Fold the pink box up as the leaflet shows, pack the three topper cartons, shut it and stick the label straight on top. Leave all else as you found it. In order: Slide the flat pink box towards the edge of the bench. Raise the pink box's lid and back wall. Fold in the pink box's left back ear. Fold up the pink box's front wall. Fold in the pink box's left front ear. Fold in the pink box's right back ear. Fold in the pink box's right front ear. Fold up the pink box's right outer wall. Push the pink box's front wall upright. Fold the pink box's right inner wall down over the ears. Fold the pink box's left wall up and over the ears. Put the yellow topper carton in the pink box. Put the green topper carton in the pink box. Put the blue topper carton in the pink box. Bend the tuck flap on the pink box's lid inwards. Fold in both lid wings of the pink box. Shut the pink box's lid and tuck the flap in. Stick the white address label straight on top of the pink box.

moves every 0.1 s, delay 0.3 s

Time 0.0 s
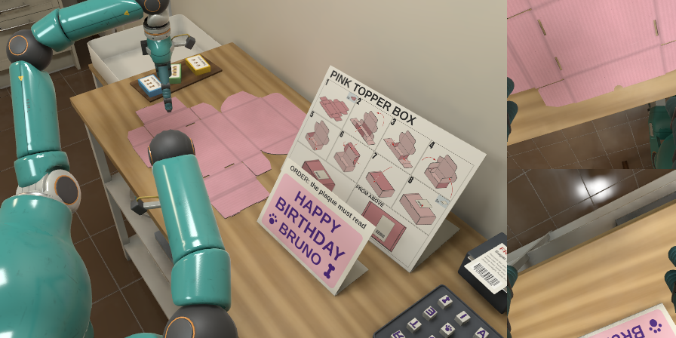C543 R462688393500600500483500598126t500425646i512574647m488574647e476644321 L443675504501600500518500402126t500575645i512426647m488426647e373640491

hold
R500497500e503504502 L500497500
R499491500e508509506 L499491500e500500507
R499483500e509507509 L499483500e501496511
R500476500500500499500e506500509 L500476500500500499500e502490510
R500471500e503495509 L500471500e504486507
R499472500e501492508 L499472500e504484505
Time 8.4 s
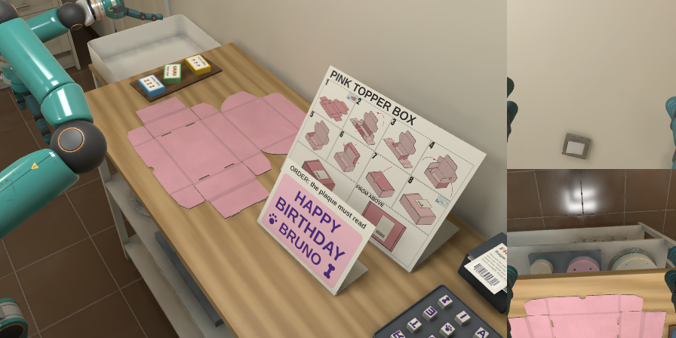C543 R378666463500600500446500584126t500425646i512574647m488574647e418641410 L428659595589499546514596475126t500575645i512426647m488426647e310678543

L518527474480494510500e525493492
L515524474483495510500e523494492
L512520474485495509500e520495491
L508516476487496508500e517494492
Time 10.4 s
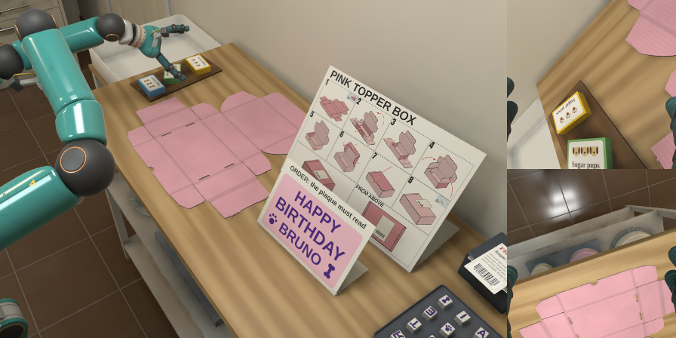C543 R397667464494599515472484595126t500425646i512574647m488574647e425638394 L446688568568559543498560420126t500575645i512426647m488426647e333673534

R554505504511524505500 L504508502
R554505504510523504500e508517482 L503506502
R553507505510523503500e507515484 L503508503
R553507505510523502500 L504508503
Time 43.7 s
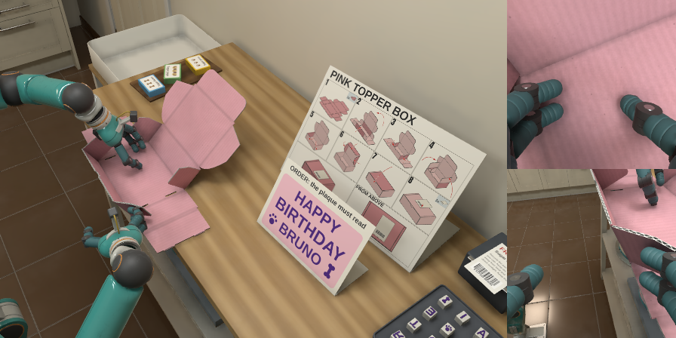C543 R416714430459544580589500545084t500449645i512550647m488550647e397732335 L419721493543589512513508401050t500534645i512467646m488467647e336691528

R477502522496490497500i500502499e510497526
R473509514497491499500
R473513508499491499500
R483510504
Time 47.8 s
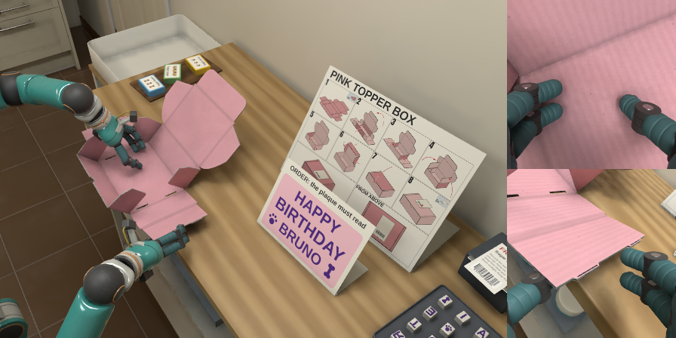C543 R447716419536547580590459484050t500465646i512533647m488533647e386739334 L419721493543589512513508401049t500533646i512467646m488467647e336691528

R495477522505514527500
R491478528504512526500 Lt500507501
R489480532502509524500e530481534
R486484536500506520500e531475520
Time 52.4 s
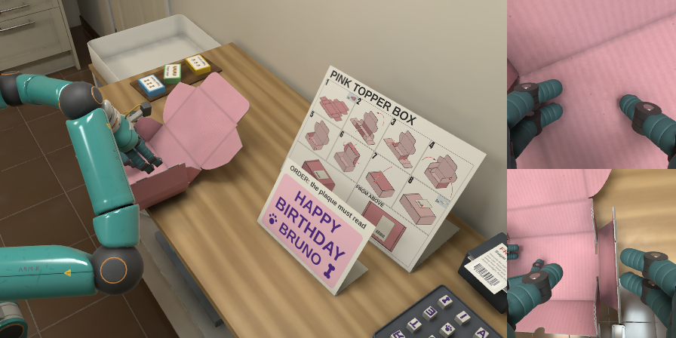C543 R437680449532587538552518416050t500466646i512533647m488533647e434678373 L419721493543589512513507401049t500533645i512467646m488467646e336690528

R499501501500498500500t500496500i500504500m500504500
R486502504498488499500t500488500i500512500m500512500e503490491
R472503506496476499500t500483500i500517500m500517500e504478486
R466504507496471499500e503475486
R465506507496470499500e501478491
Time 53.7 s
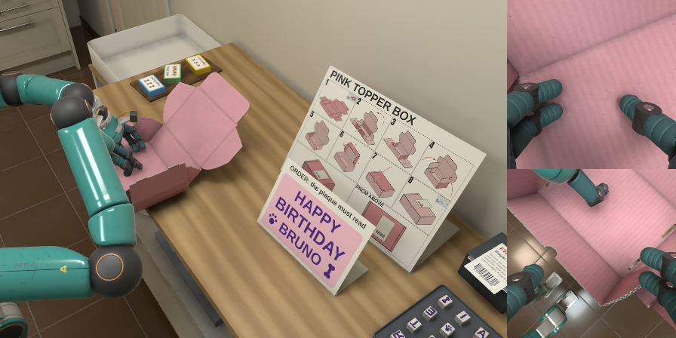C543 R411696453497592539600506493084t500449646i512550647m488550647e435676369 L419721493543589512513507401049t500533645i512467646m488467646e336691528

R501539501496471498500 Lm500499501
R504536503496473499500
R514517509494482505500 Lt500506501
R523498516493493510500
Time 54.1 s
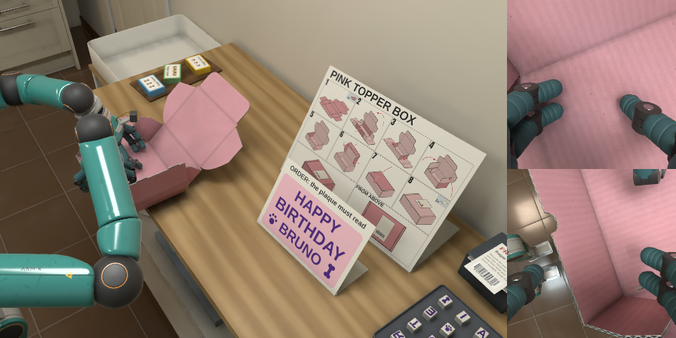C543 R409711453485595529595505531084t500449646i512550647m488550647e434683370 L419721493543589513513508401049t500534646i512467646m488467647e336690528

R526490518493499511500
R524495516494500508500
R518504511497500504500 Lm500499500
R511511507t500502500
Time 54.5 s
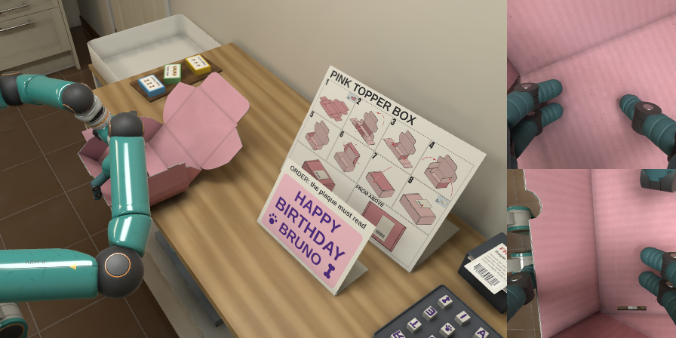C543 R417715458469594515585520549085t500447646i512550647m488550647e433685379 L419721493543589513513508401049t500533646i512467646m488467647e336691528

R506513504500501500500
R504511502t500503500
R503510501
R502511500 Lt500507501
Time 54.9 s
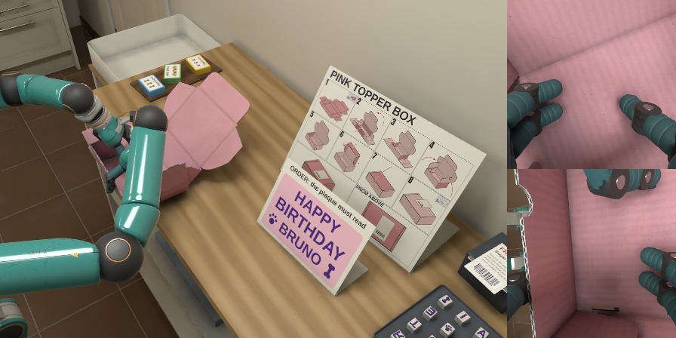C543 R421718461465593513584525549085t500447645i512550647m488550647e432685383 L419721493543589512513507401049t500533645i512467646m488467646e336691528

R501511500
Rm500504501
hold
Rm500505502
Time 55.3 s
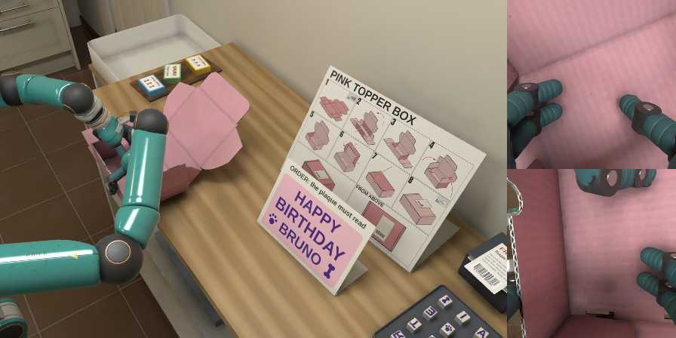C543 R422719461467593514584522549083t500448645i512550647m488547645e432685383 L419721493543589512513507401049t500533645i512467646m488467646e336691528

Rm500506502 L500511500t500500501i500504500m500504501
Rt500502500m500507502 L500497500t500494501i500506501m500507501
L499479501500501501500t500490499i500508499m500508499e502485503
Rm500509501 L493458506498505494500t500478494i500516496m500517496e487481514
Rm500511501 L483449511496510488500t500470488i500523492m500523492e468484524
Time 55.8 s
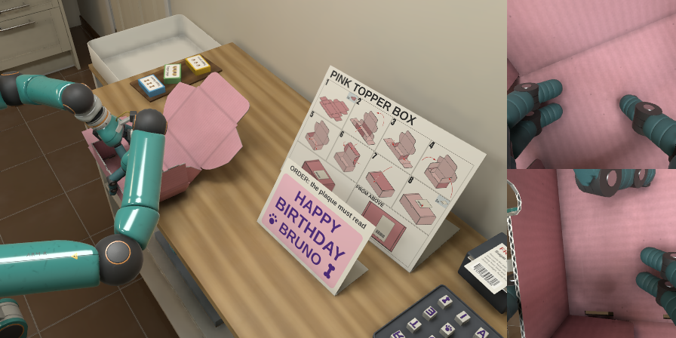C543 R422719461468594514585522549083t500448645i512550647m488547646e432685383 L419721493543589512513507401049t500533645i512467646m488467646e336691528

L478452516495514484500t500500501i500501501m500501501
Rm500512501 L486471512496510489500i500494503m500495503
Rm500513501 Lt500516507
Rm500513501 L502501500
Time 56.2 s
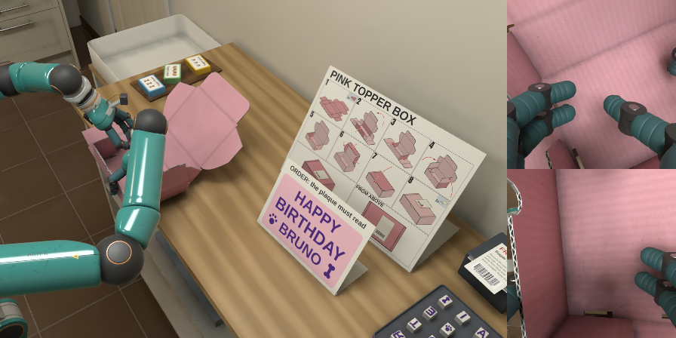C543 R422719461468594514585521549082t500449645i512550647m488546646e432685382 L415706495551586506506504400014t500514641i512483643m488482644e330684533

Rm500514501
Rt500501501m500515500 Lm500499500
R501501501500500500500t500500501m500516500 L501501501
hold
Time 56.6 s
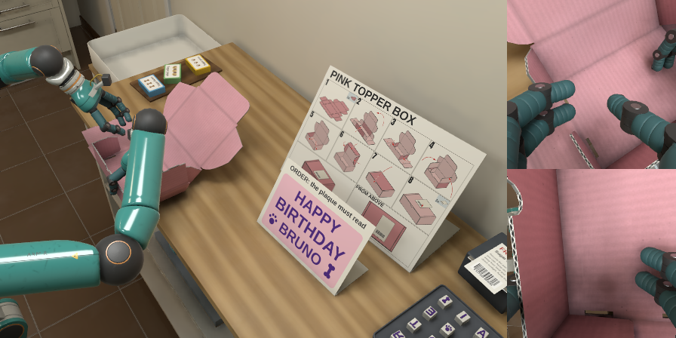C543 R422719461468594514585521549082t500449645i512550647m488547647e432685382 L412698498559581499497500400029t500523645i512477646m488478647e322684538

Rm500513499
Rm500506499
Rm500504499
Rt500506500i500496500m500502500
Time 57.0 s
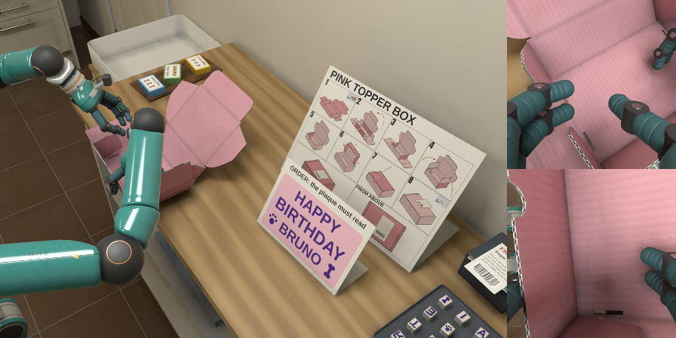C543 R422719462470594515585520549087t500449646i512550647m488557648e432685382 L412698498559581499498500400029t500524646i512477646m488477647e322684538

R500504500499500502500t500516499i500488500m500491501 L499499501500501499500
R498508498498500504500t500527496i500480499m500481501 L495491504499504495500
R497511497497500505500t500527495i500480498m500478501 L491484512496508491500
R496512497497500505500t500517496i500487498m500479500 L488485527491514485500
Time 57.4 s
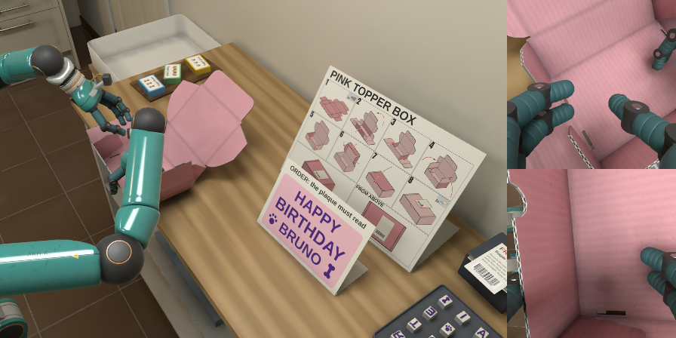C543 R422719462469594515585520549085t500451646i512548647m488558647e432685382 L412698498559581499497500400029t500524646i512477646m488477647e322683538

Rt500513497i500490498m500477499 L489490537488519479500
R499511498t500508499i500495499m500483499 L500497539487520476500
Rt500505500i500498500m500490500 L514503532487519476500
Rt500501501i500502501m500498501 L529513516487519476500
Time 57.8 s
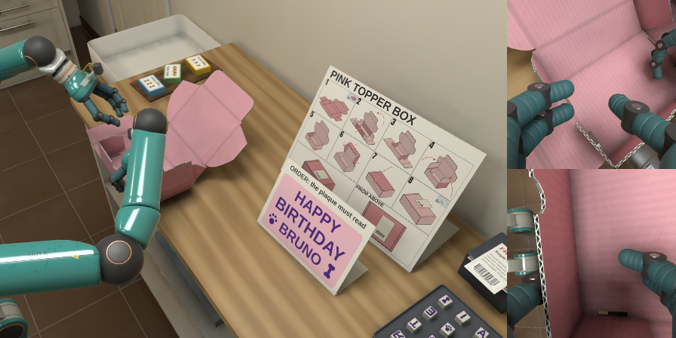C543 R422719461467593515584522549053t500470644i512529645m488551647e432685382 L409693503568572486485495401030t500524646i512477646m488477647e310686542

Rt500500501i500504502m500501502 L537521501487519476500
Rt500499501i500505502m500503502 L539524496488519478500
Ri500504501 L535523496490517479500
Rt500499500m500505501 L523514496494510486500
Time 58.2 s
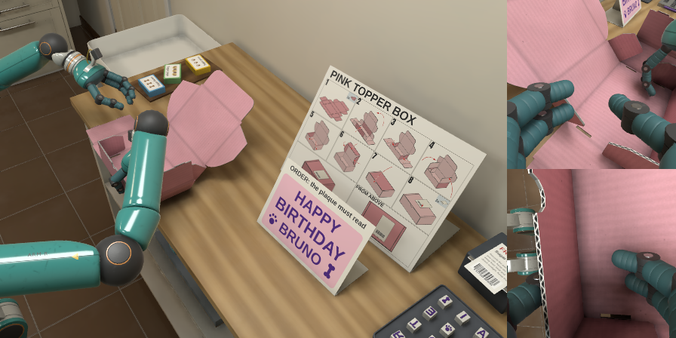C543 R421720461466593514584524549043t500471644i512526645m488537645e432686383 L415694515578535449451486414030t500524646i512477646m488477647e304707535

Ri500502500 L509507498498503495500
L501501501
hold
Rt500501500i500501500m500505502
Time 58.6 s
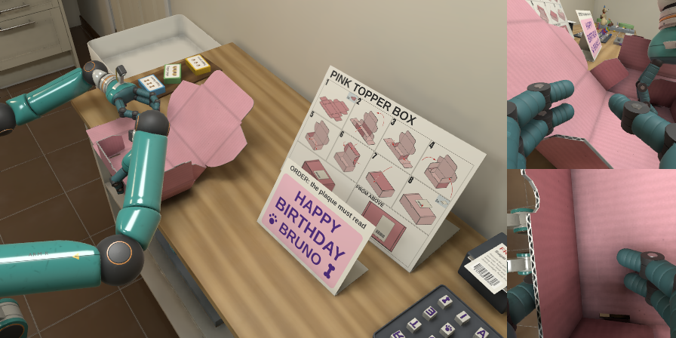C543 R422720461465593514584524549048t500468645i512530647m488536645e432686383 L427701512572509431432489428030t500524646i512477646m488477647e318715526

L501501500500500500500
R500507499 L504504498
R500508499t500501500 L511511494
L512513491
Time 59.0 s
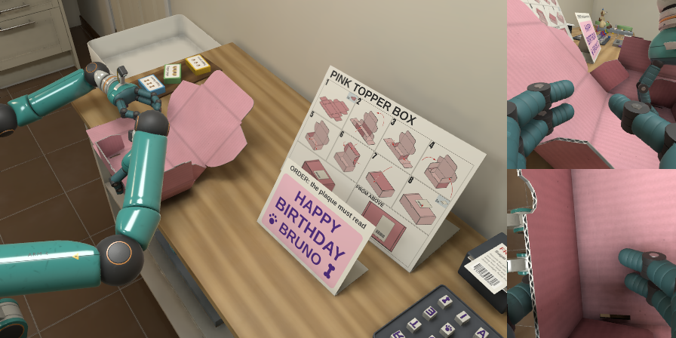C543 R421720461465593514584524549050t500467645i512531647m488537645e432686383 L427701512572509431432490428030t500524646i512477646m488477647e318715526

L506508489500501500500
L495502489500503500500
L486497489500505501500
L480495488500506501500
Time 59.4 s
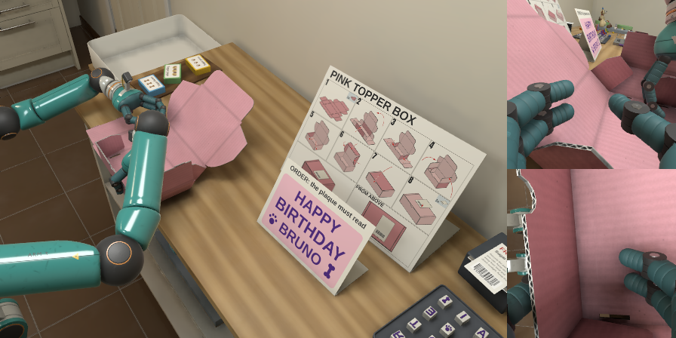C543 R422720461466593514584524549050t500466645i512532647m488536645e432686383 L430705509571508430431490428030t500524646i512477646m488477647e320716523

L478497487500506500500
L478500488500506500500
L478503488500506500500
L478506488500506500500
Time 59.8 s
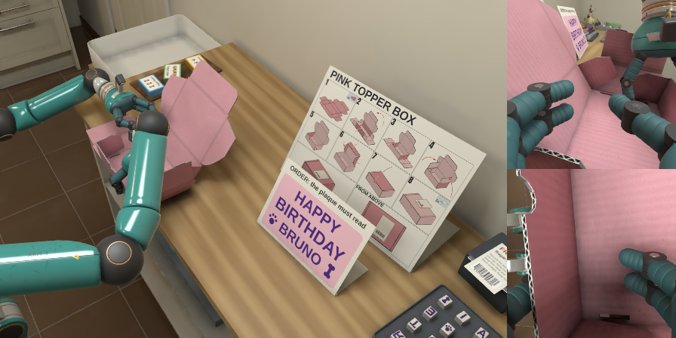C543 R422720461466593514584524549050t500466645i512532647m488536645e432686383 L424703504566509426427490433030t500524646i512477646m488477647e317717524

L479509489500507500500
L484509491500506500500
L492506496m500501500
hold
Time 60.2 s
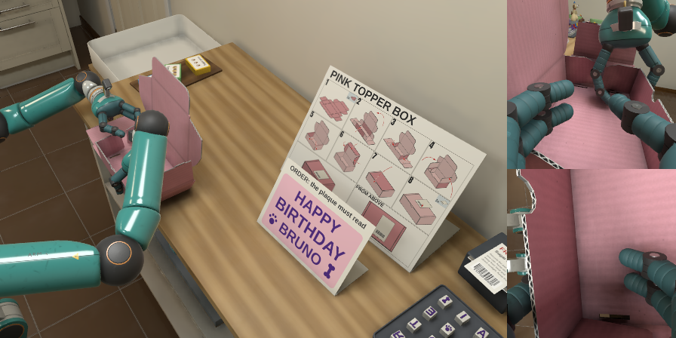C543 R422720461466593514584524549050t500466645i512532647m488536645e432686383 L413705499560509420421490440030t500524646i512477646m488477647e311720524

L501503500499500501500
Lm500502500
Rt500504500i500499500m500504502 L502503501500500499500
Rt500506499i500497499m500502501 L503504502503501496500
L503504502505501493500m500502500
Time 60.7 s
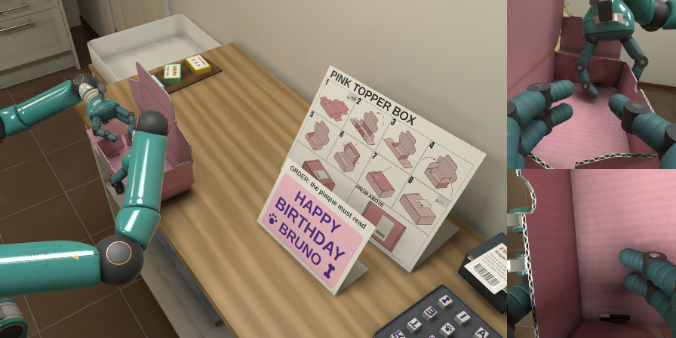C543 R422720461466593514584524549050t500466645i512532647m488536645e432686383 L410706497557509418418491443030t500524646i512477646m488476647e309722524

Rt500506499i500496500m500501502 L504503503506501491500
R499505498t500505500i500498501 L505502503506502491500
R498499497t500503500i500500501m500502502 L505501503506502491500
R497488496i500501500 L503502503505501492500m500499500
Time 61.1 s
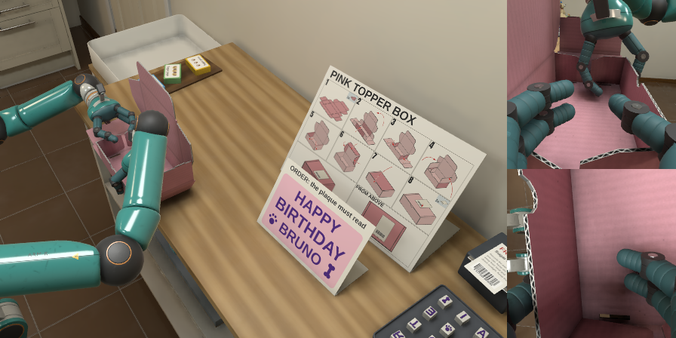C543 R421720461466593514584524549047t500468645i512529646m488536644e432686383 L410707498556509418417501444029t500524646i512477646m488478647e309722523

R496471497t500501500m500501501e504481501
R499457498501506502500t500495500i500505500m500495500e506470496 Lm500499500
R507452499504517505500e507472485 Lm500499500
R511459500506521506500m500495500e505483481
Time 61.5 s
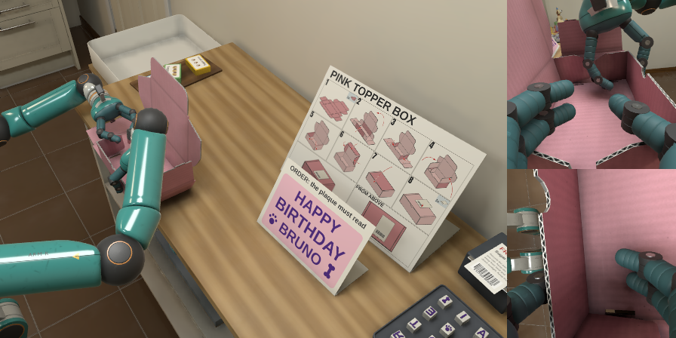C543 R421716460465593513584525548046t500471645i512529647m488539646e432685382 L412707499555509417417516446029t500524646i512477646m488478647e312722523

R507479500504513504500e502495489
hold
Lt500501500
R500500500 L500500500
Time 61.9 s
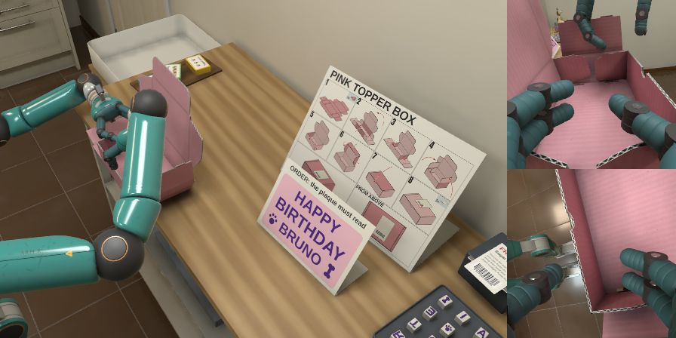C543 R423698460464589527591528530050t500466645i512533647m488534646e434674377 L412707499555509417417516446030t500524646i512477646m488477647e312722522

hold
hold
hold
Lm500500499
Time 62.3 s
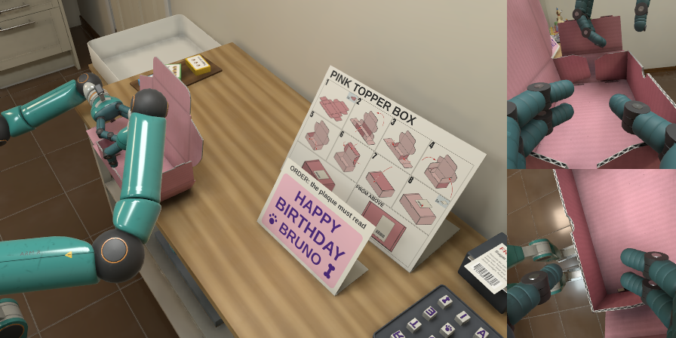C543 R423698460464589527591528530050t500466645i512533647m488533646e434675377 L412707499555509417417516446031t500525646i512477646m488477647e312722523

R502496500501503501500
R510479499504515503500 L500502501
R519464496507526506500 Lt500499499
R527463490509531507500
R534472484509532508500
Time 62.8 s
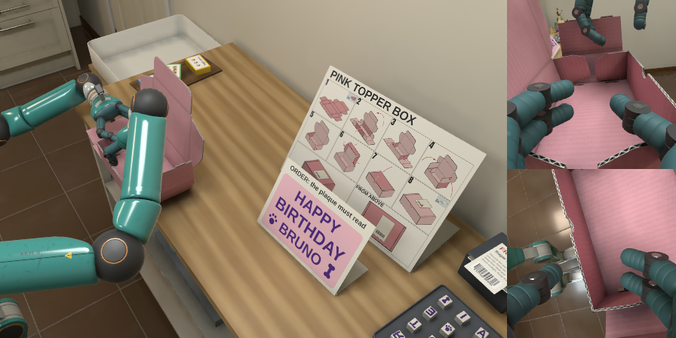C543 R424696460464589530592529526050t500466645i512533647m488533646e434674376 L412707499555509417417515446031t500525646i512477646m488477646e312722523

R539484475509532508500 L501502500
R540495468509531508500 Lt500500501m500501501
R540504464509531508500
R538511466508532508500
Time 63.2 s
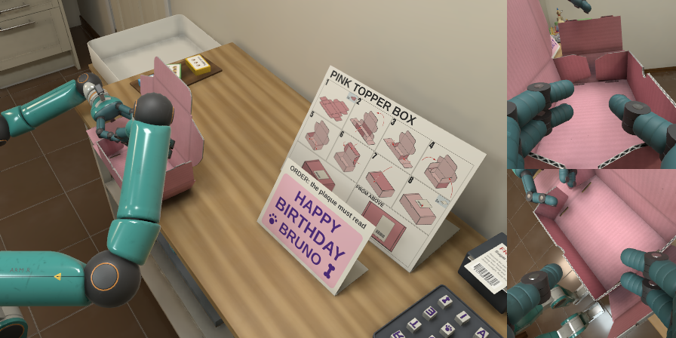C543 R437682455475580555592537488050t500466645i512533647m488533646e435671363 L412707499556509417417515446030t500524645i512477646m488477646e312722523

R535520472508532507500e482501448
R528529480508532507500
R514541492508531507500
R502545502508529507500
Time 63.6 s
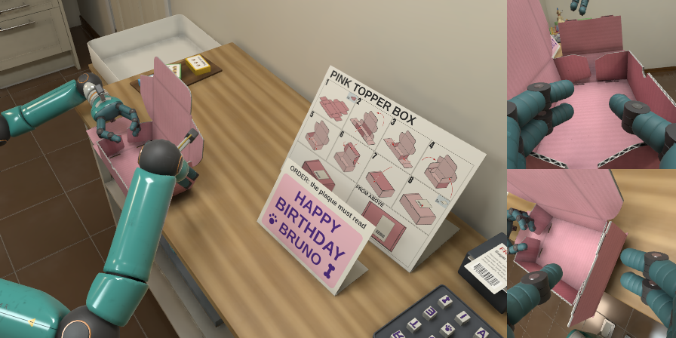C543 R453684441498570572573550453050t500466645i512533647m488533646e430674339 L412707499556509417417516446030t500524646i512477646m488477647e312722523

R497529504506517504500
R498509502502506502500
hold
R500500501500500500500
